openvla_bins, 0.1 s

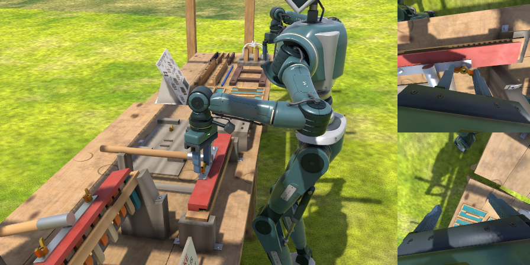R 389 -387 1817, 4 90 43, -92 20 -34, 110. L 10 97 1068, 2 91 42, -54 37 -76, 43. Base. Camera 703, -3 -90 -43

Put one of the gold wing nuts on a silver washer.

128 128 128 128 128 128 255 128 129 129 128 128 128 77 128 128 128
